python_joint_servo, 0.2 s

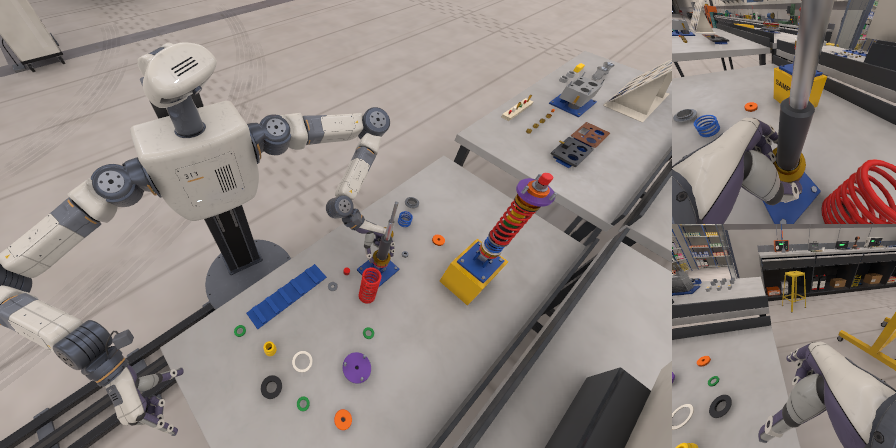R joints 56 69 -55 111 61 -49 77, 595 -272 195, 20 57 -80, 94 -34 0, 72, tips 15 -12 123, 15 106 124, 6 43 74, -10 40 66, -21 39 60. L joints 62 81 -92 133 13 -82 162, 475 393 95, 64 -12 -76, -19 -98 0, 37, tips 15 -11 125, 15 -84 126, 6 -43 74, -10 -41 66, -21 -39 60. Torso joints 597. Base. Camera 852 -33 987, -51 32 -80, 51 86 3
right.servo_j([0.975, 1.210, -0.963, 1.940, 1.064, -0.856, 1.337])
right.gripper.move(0.072)
right.move_thumb(0.015, -0.012, 0.123)
right.move_index(0.015, 0.106, 0.124)
right.move_middle(0.006, 0.043, 0.074)
right.move_ring(-0.010, 0.040, 0.066)
right.move_little(-0.021, 0.039, 0.060)
left.servo_j([1.085, 1.405, -1.609, 2.314, 0.219, -1.438, 2.821])
left.gripper.move(0.037)
left.move_thumb(0.015, -0.011, 0.125)
left.move_index(0.015, -0.084, 0.126)
left.move_middle(0.006, -0.043, 0.074)
left.move_ring(-0.010, -0.041, 0.066)
left.move_little(-0.021, -0.039, 0.060)
torso.move(0.597)
base.move(0.000, 0.000, 0.000)

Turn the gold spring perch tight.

right.servo_j([0.974, 1.211, -0.962, 1.941, 1.064, -0.856, 1.337])
right.move_index(0.016, 0.106, 0.124)
right.move_middle(0.006, 0.044, 0.074)
left.servo_j([1.071, 1.531, -1.615, 2.298, 0.170, -1.117, 2.664])
left.gripper.move(0.021)
left.move_thumb(0.015, -0.019, 0.124)
left.move_index(0.015, -0.072, 0.124)
left.move_middle(0.006, -0.043, 0.071)
left.move_ring(-0.010, -0.041, 0.063)
left.move_little(-0.020, -0.040, 0.058)
